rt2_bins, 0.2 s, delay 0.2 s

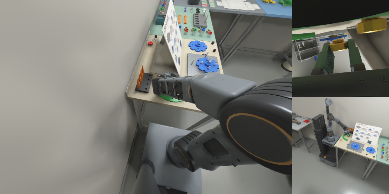R 413 82 45, 72 -49 -50, 56 83 0, 29. Base. Head 12 60. Camera 5 180 497, 49 10 -87, 21 -98 0

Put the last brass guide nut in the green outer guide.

0 127 127 127 128 128 128 255 128 128 128 128 128
